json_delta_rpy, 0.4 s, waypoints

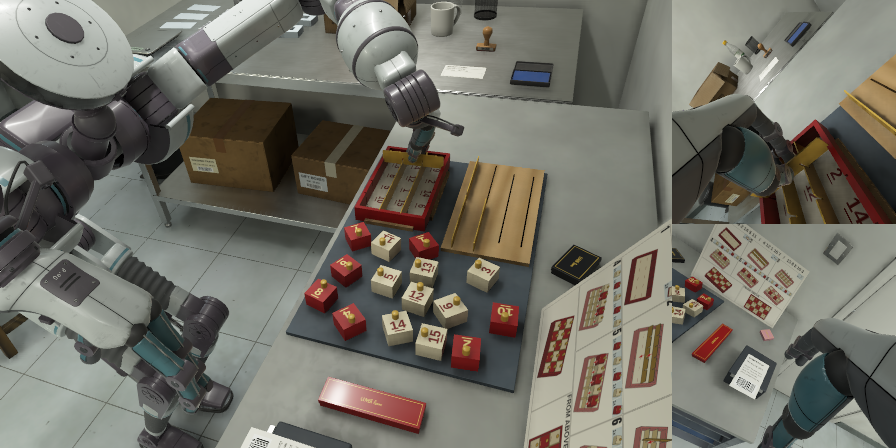R 590 -416 284, -1 0 -100, 100 0 -1, 119, tips 21 -14 152, 30 130 154, 6 130 155. L 686 370 70, -23 9 -97, -2 -100 -8, 0, tips 21 -49 153, 33 -67 154, 9 -67 154. Base. Camera 957 -644 765, -33 69 -65, 93 36 -9

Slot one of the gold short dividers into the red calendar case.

{"right": {"position": {"x": 0.2, "y": -0.1, "z": -0.2}, "rotation": {"roll": 0.0, "pitch": -0.6, "yaw": 0.0}, "thumb": {"thumb_x": -0.1, "thumb_y": 0.1, "thumb_z": 0.0}}, "left": {"position": {"x": -0.3, "y": -1.0, "z": -9.5}, "rotation": {"roll": -0.2, "pitch": -0.2, "yaw": 0.0}, "thumb": {"thumb_x": 1.7, "thumb_y": -12.4, "thumb_z": -3.9}, "index": {"index_x": -1.0, "index_y": 5.7, "index_z": -1.9}, "middle": {"middle_x": -0.4, "middle_y": 6.0, "middle_z": -2.0}}, "base": {"forward": 0.5, "left": 1.1, "turn_left": 0.0}}
